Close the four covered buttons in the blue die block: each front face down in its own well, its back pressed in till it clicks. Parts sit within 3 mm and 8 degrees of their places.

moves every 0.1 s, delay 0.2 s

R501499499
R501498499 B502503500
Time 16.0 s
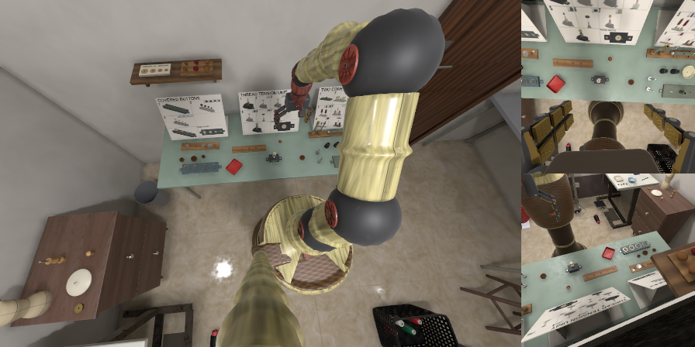C569 R543675386500600500599500517132e547538306

B507511500
B514522500
B521533500
B526543499
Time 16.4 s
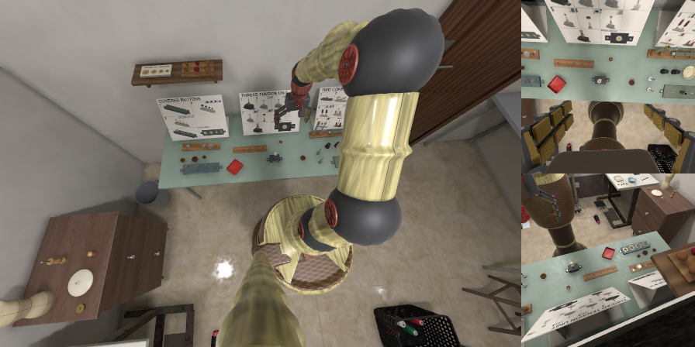C569 R542675387500600500599500517132e544538307

B530550499
B533554500
B535555500
B534554500
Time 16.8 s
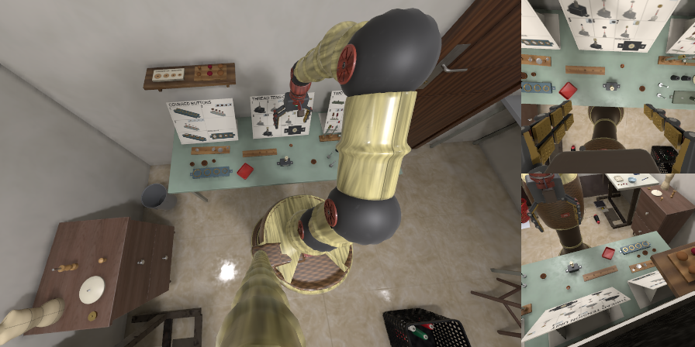C569 R543675386500600500599500517132e547538306

B531551499
B527545499
B523536500
B516526500
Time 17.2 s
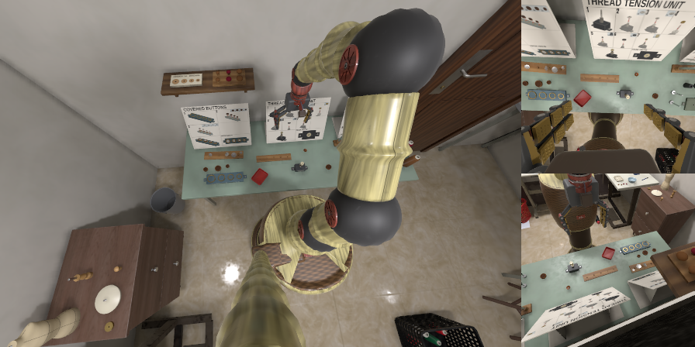C569 R544675385501600500599500517132e549537305

B509514500
hold
hold
hold
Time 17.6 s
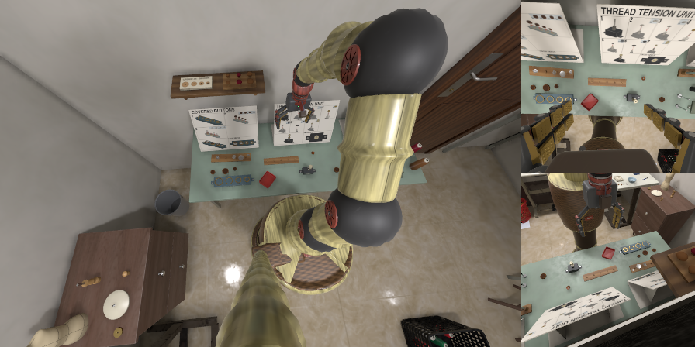C569 R545675385501600500599500516132e550537304

hold
hold
hold
hold
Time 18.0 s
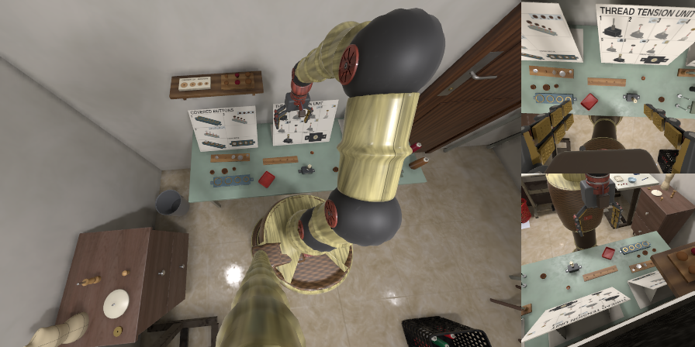C569 R543675386500600500599500517132e547538306

hold
hold
R510504497500500500460
R520510496500500500460
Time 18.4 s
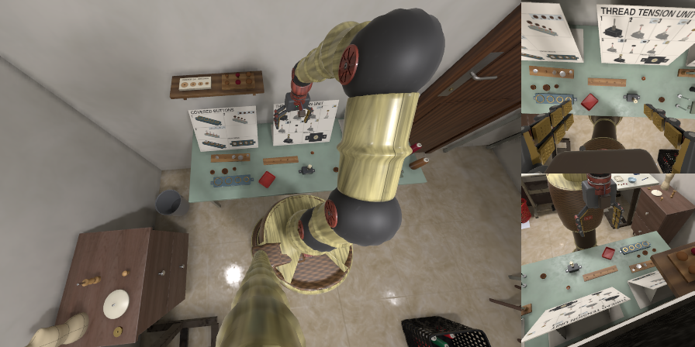C569 R543675386500600500599500517132e547538305

R533518493500500500460
R543523491
R549527489500500500460
R551527489501500500460
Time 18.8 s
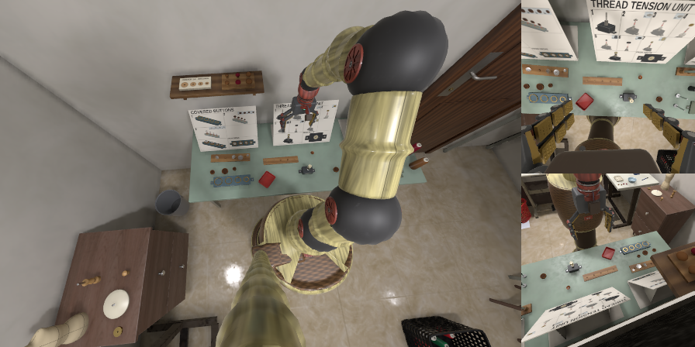C569 R555682384500600499599500517124e552540308

R551527490501500499460
R551527489500500499461
R550527490
R550527490
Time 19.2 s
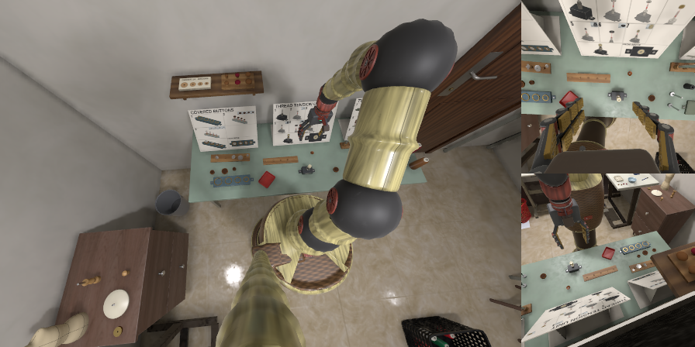C569 R576694380499600499599501517088e562545313

R550528489
R550527490501499499500
R549527489
R549528489
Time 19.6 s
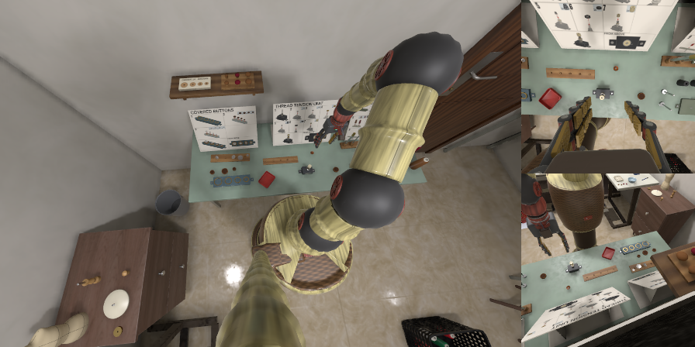C569 R597706376498600499599502517068e574552318

R547532489
R544535491
R540538492
R537541492
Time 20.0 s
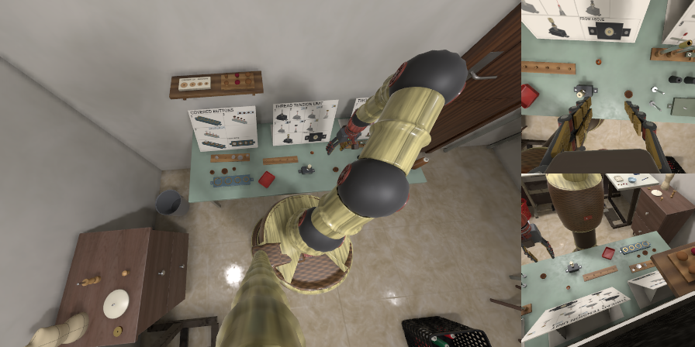C569 R616720372498600499598502517068e587563323

R532545493
R527549494
R522552495
R517553495
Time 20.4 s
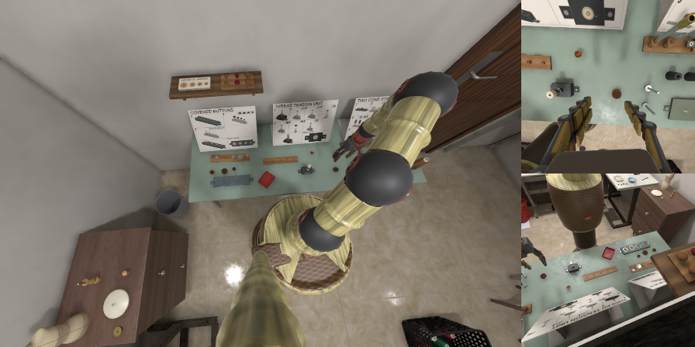C569 R630740369498600499598502517068e600579328

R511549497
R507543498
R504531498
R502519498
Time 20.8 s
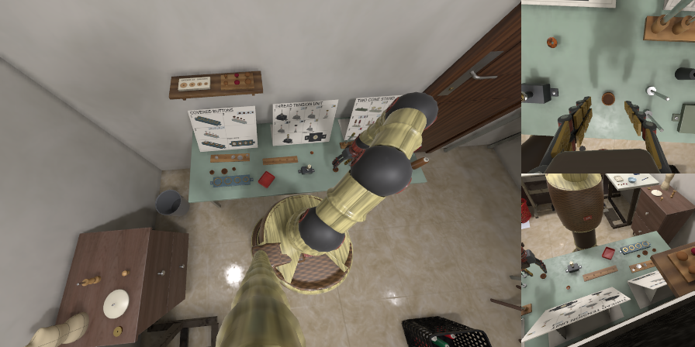C569 R635761368499600499598502517068e607597332

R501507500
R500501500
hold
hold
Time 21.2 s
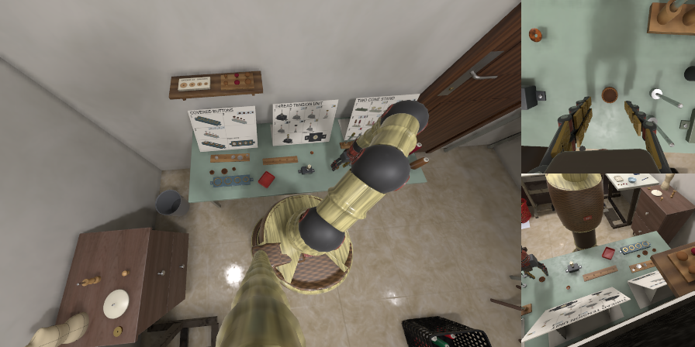C569 R637766368499600500598501517068e608602333

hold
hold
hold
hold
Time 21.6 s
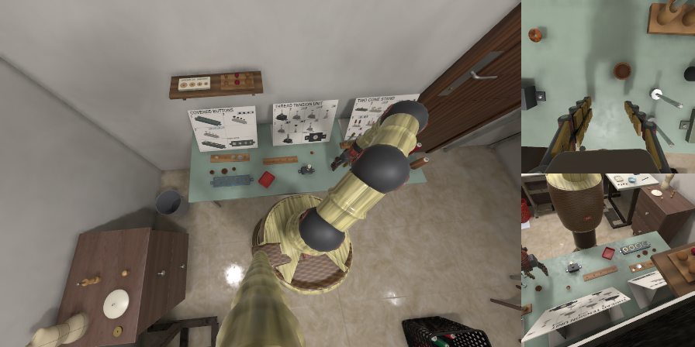C569 R637767368499600500598501518068e608602334

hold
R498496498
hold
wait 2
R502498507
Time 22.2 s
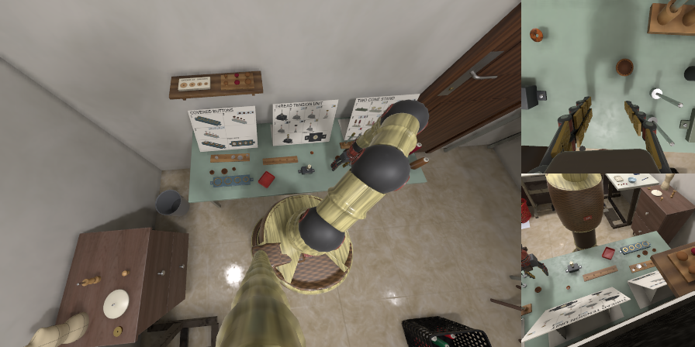C569 R636766367499600500598501518068e608601333

R504498515
R507498527
R509499534
R511498537
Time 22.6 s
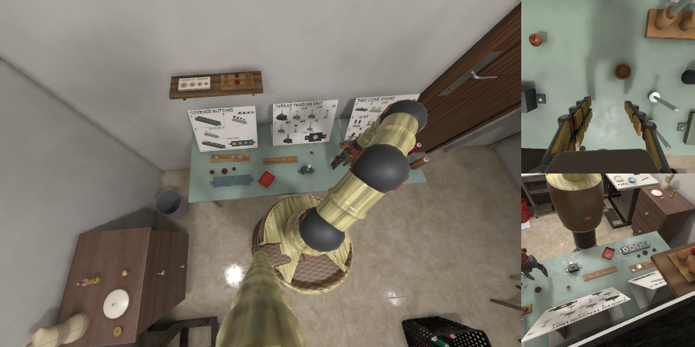C569 R637766372499600500598501518068e608604336

R509499531
R506498522
R503497513
R501497505
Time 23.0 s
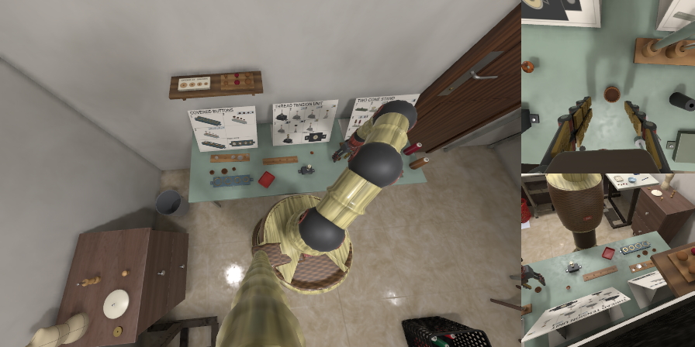C569 R642766386499600499598501518068e607609340

hold
R499499499
hold
hold
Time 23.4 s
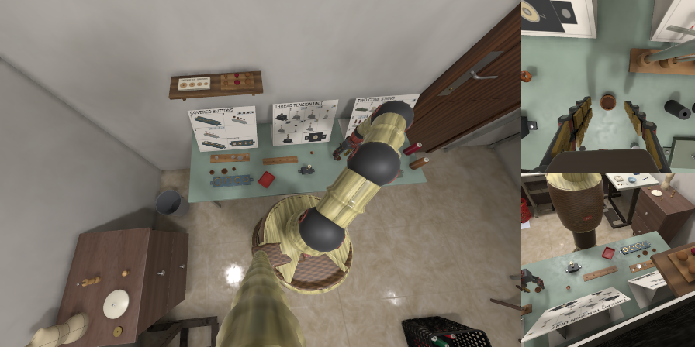C569 R642766389499600500598501517068e607610341

hold
hold
R499505498501500500488
R500512497
R500515497
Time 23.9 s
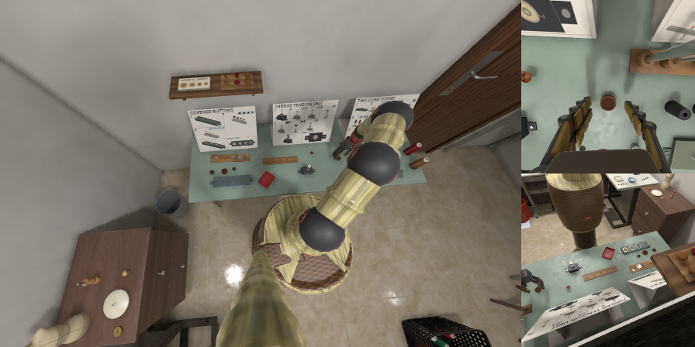C569 R642766389500600500598500518068e607611341

R501510499500500499500
R500505499500500499460
R498502499500500500460
R499499499500500500460
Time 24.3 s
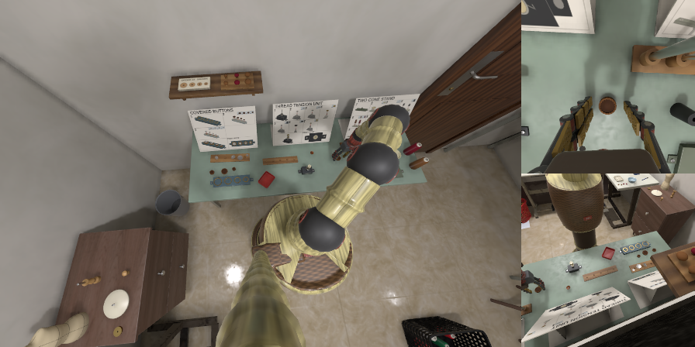C569 R643773388500600500598500518057e608615341

R499498499500500500460
R499498499500500500463
hold
R499497499
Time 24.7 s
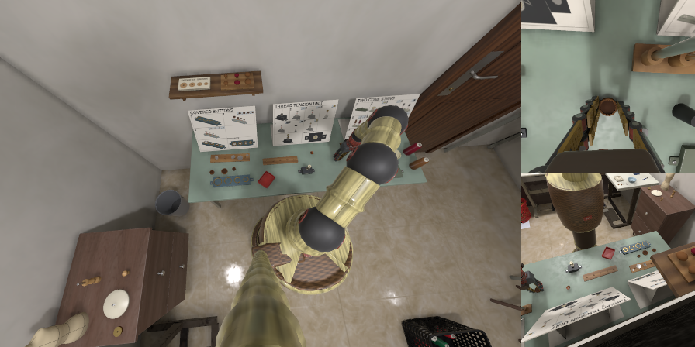C569 R643773388499600500598501517037e608616342

R497488498
R494477497501501499500
R487462497501502499500
R479453495500503500500
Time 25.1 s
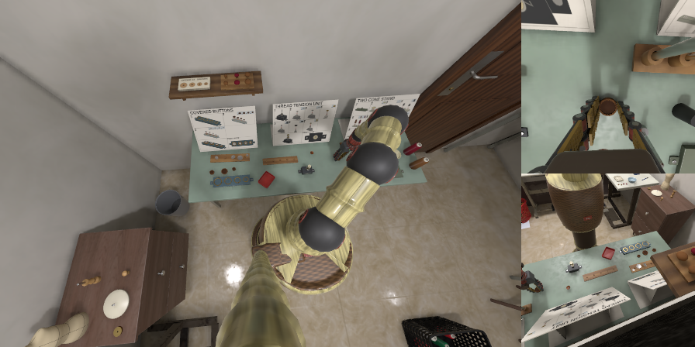C569 R642771388500600500598500517036e607611340

R471451493499503501500
R464456491499503501500
R456464489499503501500
R450472488499503501500
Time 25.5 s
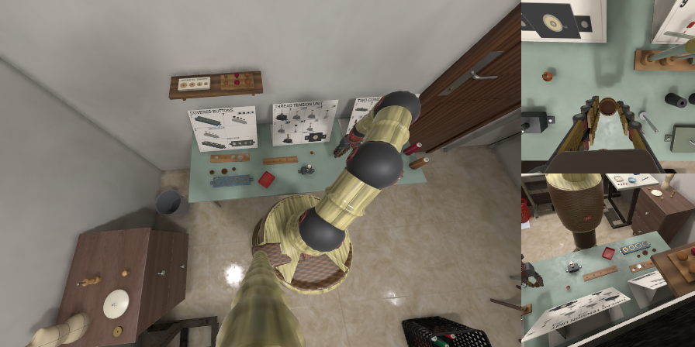C569 R633752386501600501599499513036e599592338

R446481487499503501500
R444488487499503501500
R442495486499503501500
R442498487500503501500
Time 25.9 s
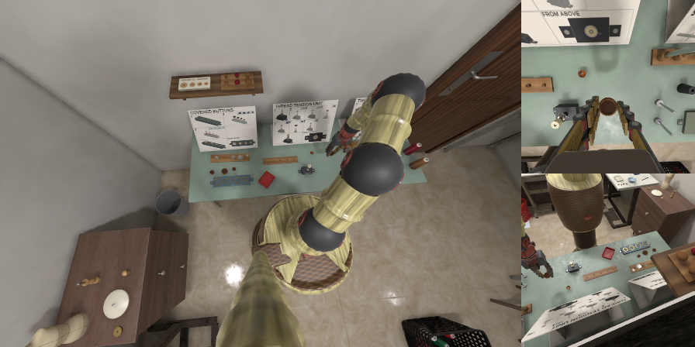C569 R612742382501600501600499509036e587580336

R442499486500502501500
R443498486500502501500
R442499485500503501500
R442499486500503501500
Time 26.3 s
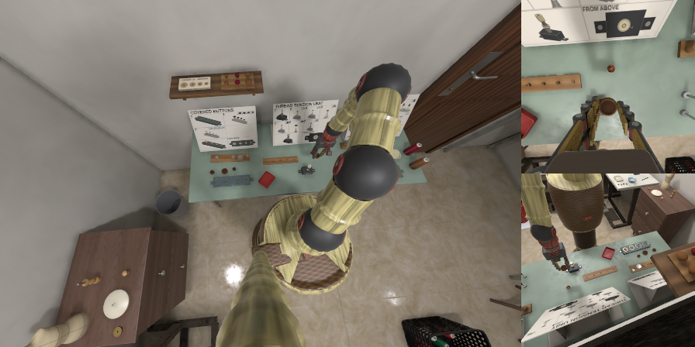C569 R589742376501600500600499505036e573575336

R442499486500503501500
R442499487500503501500
R442499487500503501500
R442499486500503501500
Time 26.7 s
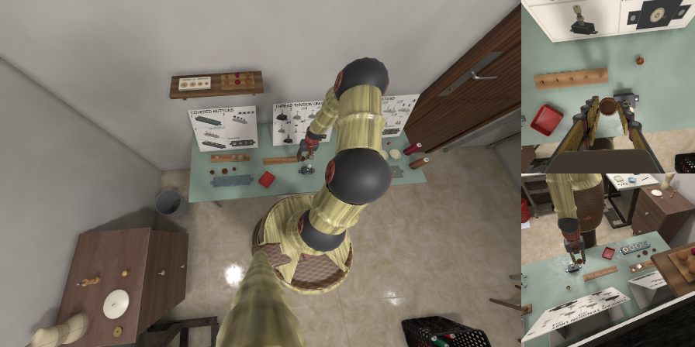C569 R565742371501600500600499501036e558573336

R443499485500503502500
R443498486500503502500
R443499486499503501500
R442499487499503501500
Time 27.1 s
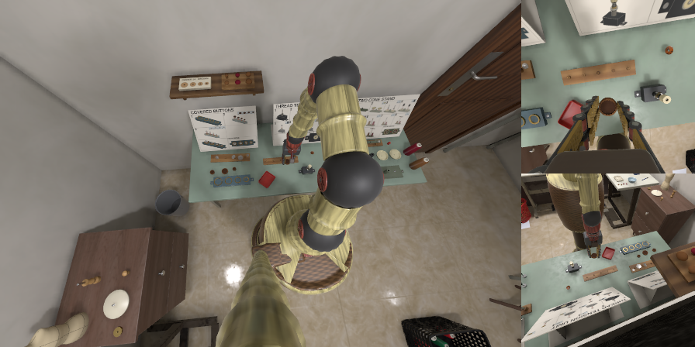C569 R542741366501600501600499497036e542571334

R442499487
R443499487500503502500
R444499486500503501500
R444499487500503501500
